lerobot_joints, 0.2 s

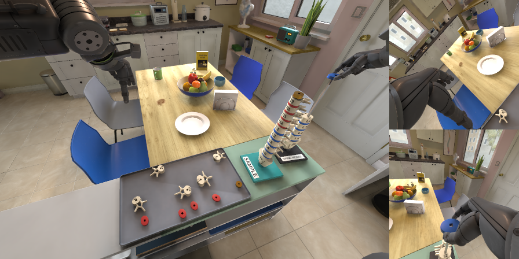R joints 129 72 -121 58 113 -57 24, 577 -571 427, 28 44 -85, 84 -54 0, 20, tips 13 16 104, 12 60 105, 6 37 56, -8 35 50, -18 34 46. L joints 132 35 -115 101 90 -67 65, 556 119 435, 0 0 -100, -100 0 0, 81, tips 13 10 103, 18 -89 104, 3 -90 105, -11 -90 102, -24 -88 86. Torso joints 739. Base. Head -8 44. Camera 135 -13 663, 71 -10 -70, -14 -99 0
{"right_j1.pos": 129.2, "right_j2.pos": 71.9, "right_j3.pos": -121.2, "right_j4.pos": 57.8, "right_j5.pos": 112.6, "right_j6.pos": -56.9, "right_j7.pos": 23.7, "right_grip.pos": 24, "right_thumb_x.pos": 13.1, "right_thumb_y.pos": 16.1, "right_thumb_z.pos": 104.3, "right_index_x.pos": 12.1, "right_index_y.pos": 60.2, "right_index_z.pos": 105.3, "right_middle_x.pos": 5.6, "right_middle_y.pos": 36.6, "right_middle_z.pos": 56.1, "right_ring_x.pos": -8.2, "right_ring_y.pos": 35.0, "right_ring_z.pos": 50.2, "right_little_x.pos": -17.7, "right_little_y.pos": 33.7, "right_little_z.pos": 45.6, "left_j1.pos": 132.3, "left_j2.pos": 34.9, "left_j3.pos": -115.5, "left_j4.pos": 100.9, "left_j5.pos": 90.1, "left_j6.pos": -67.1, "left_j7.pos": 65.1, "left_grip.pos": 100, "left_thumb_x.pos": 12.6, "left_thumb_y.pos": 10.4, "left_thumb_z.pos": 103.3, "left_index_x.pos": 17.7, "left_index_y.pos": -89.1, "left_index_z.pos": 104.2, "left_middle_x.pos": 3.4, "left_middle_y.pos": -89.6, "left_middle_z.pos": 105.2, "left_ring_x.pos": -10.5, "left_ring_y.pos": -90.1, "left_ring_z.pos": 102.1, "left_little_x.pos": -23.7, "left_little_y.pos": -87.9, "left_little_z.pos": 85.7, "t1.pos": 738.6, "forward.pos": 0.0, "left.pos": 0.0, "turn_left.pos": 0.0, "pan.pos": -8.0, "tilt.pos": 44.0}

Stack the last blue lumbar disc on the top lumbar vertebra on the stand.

{"right_j1.pos": 128.7, "right_j2.pos": 71.5, "right_j3.pos": -121.0, "right_j4.pos": 57.2, "right_j5.pos": 113.3, "right_j6.pos": -57.5, "right_j7.pos": 22.2, "right_grip.pos": 6, "right_thumb_x.pos": 13.2, "right_thumb_y.pos": 21.7, "right_thumb_z.pos": 103.4, "right_index_x.pos": 12.8, "right_index_y.pos": 54.9, "right_index_z.pos": 104.4, "right_middle_x.pos": 5.6, "right_middle_y.pos": 36.6, "right_middle_z.pos": 56.2, "right_ring_x.pos": -8.2, "right_ring_y.pos": 34.9, "right_ring_z.pos": 50.2, "right_little_x.pos": -17.4, "right_little_y.pos": 33.9, "right_little_z.pos": 44.8, "left_j1.pos": 132.3, "left_j2.pos": 34.9, "left_j3.pos": -115.5, "left_j4.pos": 100.9, "left_j5.pos": 90.1, "left_j6.pos": -67.1, "left_j7.pos": 65.1, "left_grip.pos": 100, "left_thumb_x.pos": 12.6, "left_thumb_y.pos": 10.4, "left_thumb_z.pos": 103.3, "left_index_x.pos": 17.7, "left_index_y.pos": -89.1, "left_index_z.pos": 104.2, "left_middle_x.pos": 3.4, "left_middle_y.pos": -89.6, "left_middle_z.pos": 105.2, "left_ring_x.pos": -10.5, "left_ring_y.pos": -90.1, "left_ring_z.pos": 102.1, "left_little_x.pos": -23.7, "left_little_y.pos": -87.9, "left_little_z.pos": 85.7, "t1.pos": 738.6, "forward.pos": 0.0, "left.pos": -0.1, "turn_left.pos": 0.0, "pan.pos": -8.1, "tilt.pos": 43.9}
